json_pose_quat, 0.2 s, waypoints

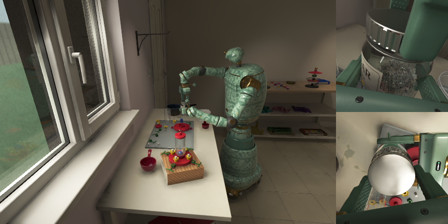R 549 75 1018, -2 0 -100, -34 94 1, 72. L 548 60 941, 17 -96 -22, -98 -17 -1, 78. Base. Camera 754 1588 1525, -4 -93 -37, -100 5 -4
{"right": {"position": [0.549, 0.075, 1.018], "rotation": [0.010, 0.170, -0.985, -0.002], "gripper": 0.072}, "left": {"position": [0.548, 0.060, 0.941], "rotation": [0.400, 0.597, -0.504, 0.480], "gripper": 0.078}, "base": [0.000, 0.000, 0.000]}

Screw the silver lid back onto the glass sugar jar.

{"right": {"position": [0.551, 0.072, 1.015], "rotation": [0.002, -0.077, -0.997, 0.000], "gripper": 0.063}, "left": {"position": [0.547, 0.060, 0.943], "rotation": [0.402, 0.597, -0.501, 0.481], "gripper": 0.068}}
